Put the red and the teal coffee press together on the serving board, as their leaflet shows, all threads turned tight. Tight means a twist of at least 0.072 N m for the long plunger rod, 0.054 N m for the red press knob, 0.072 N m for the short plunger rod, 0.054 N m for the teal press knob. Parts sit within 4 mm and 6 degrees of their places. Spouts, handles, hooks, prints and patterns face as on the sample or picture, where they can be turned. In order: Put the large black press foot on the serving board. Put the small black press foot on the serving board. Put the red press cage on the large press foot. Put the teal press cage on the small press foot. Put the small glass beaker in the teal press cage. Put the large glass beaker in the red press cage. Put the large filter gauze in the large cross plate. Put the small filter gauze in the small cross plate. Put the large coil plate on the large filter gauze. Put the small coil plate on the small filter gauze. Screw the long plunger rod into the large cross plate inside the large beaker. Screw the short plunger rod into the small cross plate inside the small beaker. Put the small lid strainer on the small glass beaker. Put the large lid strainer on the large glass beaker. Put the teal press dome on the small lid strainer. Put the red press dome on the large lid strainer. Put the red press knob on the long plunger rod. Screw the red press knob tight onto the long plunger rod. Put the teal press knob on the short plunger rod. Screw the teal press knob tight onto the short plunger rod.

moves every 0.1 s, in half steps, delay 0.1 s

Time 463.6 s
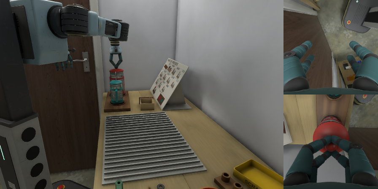C518 R457552565500600500400500491000t519497630i519506631m481506630r481496630e473497489 L374551548500600500482500402080t519548631i519452631m481452631r481548631e298493540

R502504495500642500500
R501504497500642500500
R501504497500616500500
R501504497500572500500
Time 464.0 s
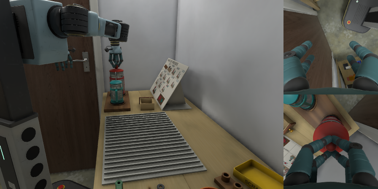C518 R457552564500600500427500568000t519497630i519506631m481506630r481496630e473497489 L374551548500600500482500402080t519548631i519452631m481452631r481548631e298493540

hold
hold
hold
hold
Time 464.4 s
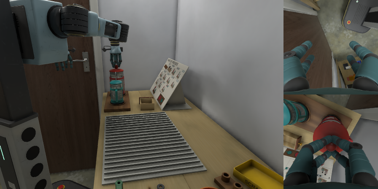C518 R457552564501600500451500587000t519497630i519506631m481506630r481496630e473498489 L374551548500600500482500402080t519548631i519452631m481452631r481548631e298493540

Rt499523485m500466474r500534473
Rt499515490i500473481m500475482r500525482
Rt499500498i500492494m500494495r500505495
Rt499489501i500508500m500508500r500490501
Rt500488501i500510501m500510501r500488501
Rt500490502i500510502r500489502
Ri500507501r500492501
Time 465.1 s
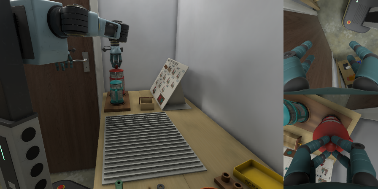C518 R457552565500600500451501587006t519488630i519511630m481511630r481490630e473498489 L374552548500600500482500402080t519548631i519452631m481452631r481548631e298494540

Ri500503501r500497501
Rt499500500
Rt500501500i500499500r500501500
Rr500501500
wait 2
